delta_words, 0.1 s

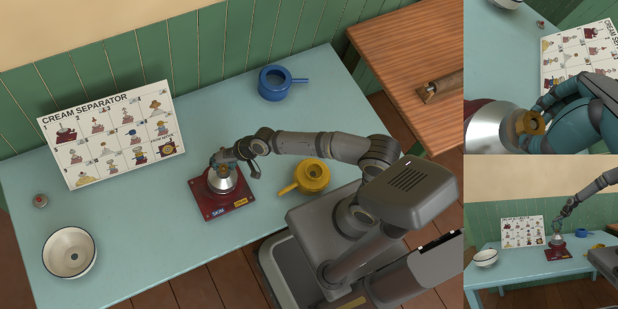R 45 1339 570, 2 100 0, -99 2 12, 22, tips 13 23 104, 18 58 106, 3 56 105. Base. Camera 2266, 5 91 42, 100 -5 0

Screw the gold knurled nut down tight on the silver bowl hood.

R left 1 near 1 cw 21 tipleft 1 close 15t502519494i499485495m500494498 B500500500
